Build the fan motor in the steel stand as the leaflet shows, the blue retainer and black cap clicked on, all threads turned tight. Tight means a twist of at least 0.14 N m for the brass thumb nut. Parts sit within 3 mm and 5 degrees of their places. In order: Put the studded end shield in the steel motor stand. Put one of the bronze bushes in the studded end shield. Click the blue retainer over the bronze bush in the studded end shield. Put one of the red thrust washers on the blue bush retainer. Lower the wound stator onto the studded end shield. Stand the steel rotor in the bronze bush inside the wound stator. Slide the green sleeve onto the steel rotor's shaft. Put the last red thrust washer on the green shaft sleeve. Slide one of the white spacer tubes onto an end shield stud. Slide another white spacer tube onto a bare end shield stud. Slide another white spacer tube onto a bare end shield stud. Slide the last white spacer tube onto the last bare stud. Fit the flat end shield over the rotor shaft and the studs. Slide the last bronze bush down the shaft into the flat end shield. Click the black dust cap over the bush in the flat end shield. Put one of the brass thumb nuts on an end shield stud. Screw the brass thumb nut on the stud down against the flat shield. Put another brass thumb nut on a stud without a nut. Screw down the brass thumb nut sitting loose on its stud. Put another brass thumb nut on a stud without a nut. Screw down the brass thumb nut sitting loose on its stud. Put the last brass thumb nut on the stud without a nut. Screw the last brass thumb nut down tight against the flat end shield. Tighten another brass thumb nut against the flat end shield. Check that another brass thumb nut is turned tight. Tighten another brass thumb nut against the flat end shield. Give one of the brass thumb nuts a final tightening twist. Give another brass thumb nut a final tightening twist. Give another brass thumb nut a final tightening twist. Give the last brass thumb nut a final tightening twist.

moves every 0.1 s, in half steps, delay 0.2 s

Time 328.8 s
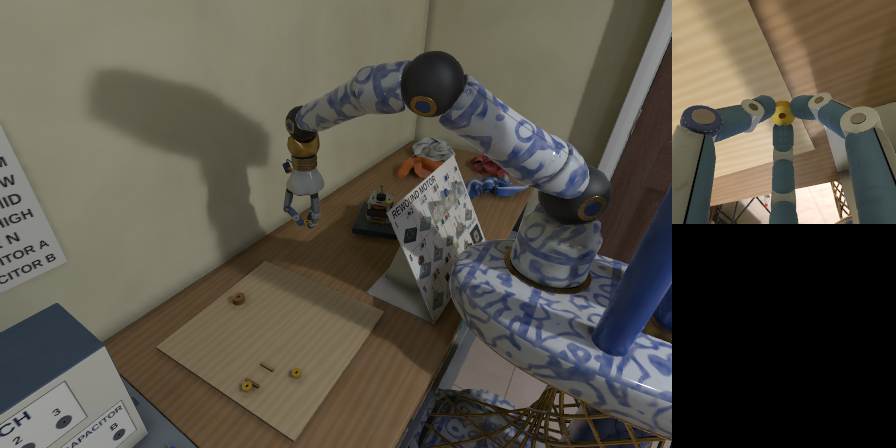C532 R484623455499600500600501507014t500484646i513507646m487507646e539529403

R568498578500518498500
R569500580500518500500
R568500578500518500500
R568500578500518498500
R568500578500518498500
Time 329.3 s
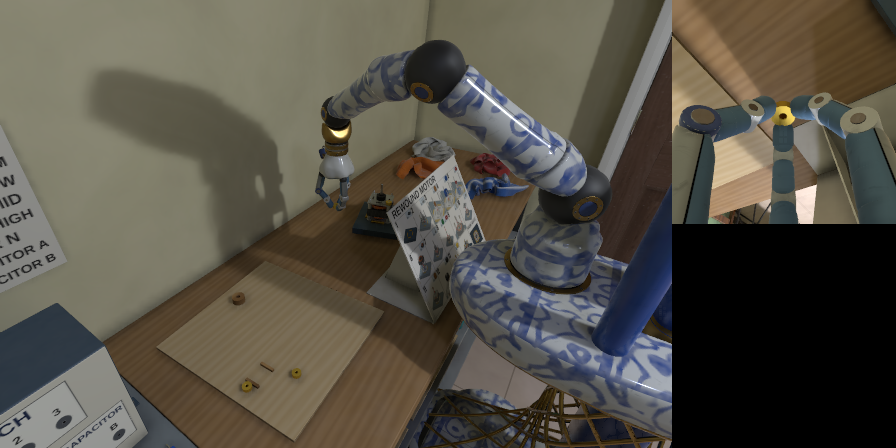C532 R503623477500600499599500490014t500484646i513507646m487507646e542527414

R566498578502518500500
R567498580502518500500
R569500580500518500500
R568500578500518500500
R568498578502518499500
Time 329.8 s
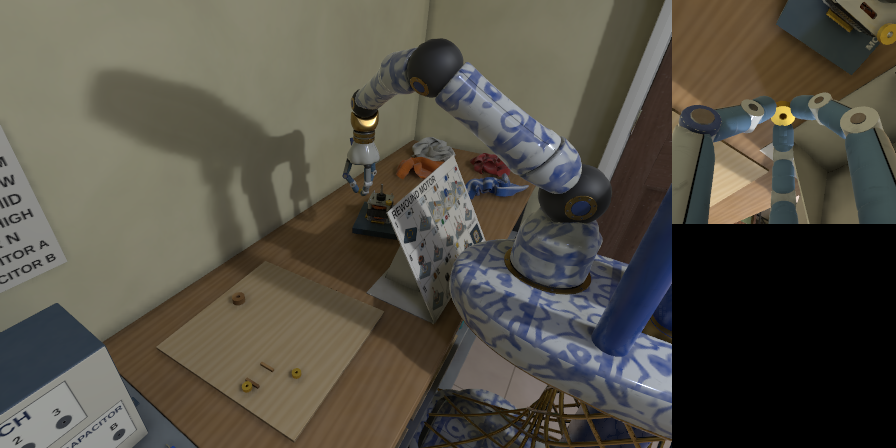C532 R522623499500600500596500472014t500484646i513507646m487507646e545528428

R568500578502516499500
R566506578500518500500e518532560
R561512572502518500500
R547532554502514500500
R529548534502512500500
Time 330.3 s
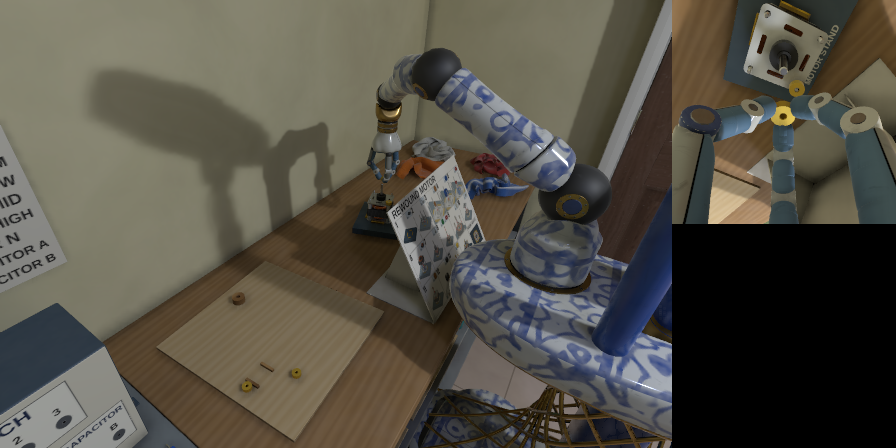C532 R541624521500600499590499456014t500484645i513507646m487507646e550535445

R515548516502508500500
R503536505502504500500
R500518500
R500506500
hold
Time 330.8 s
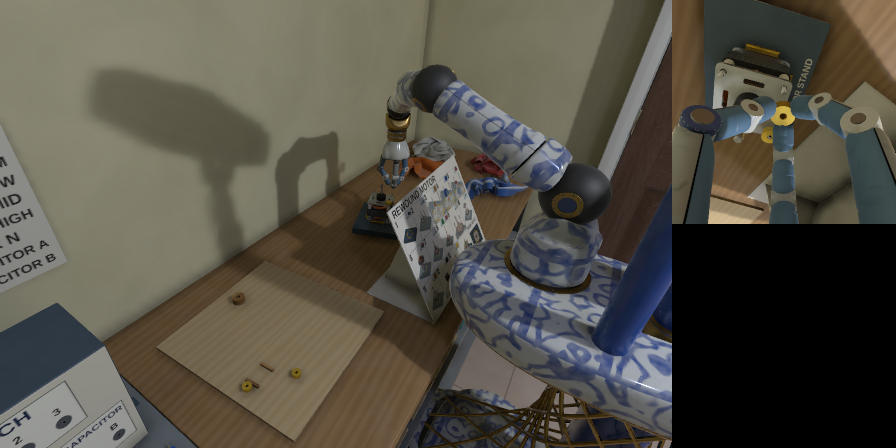C532 R548634530500600500585500448014t500484645i513507646m487507646e553543454

hold
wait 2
R502504500
R502510500
R502514500
R500514500
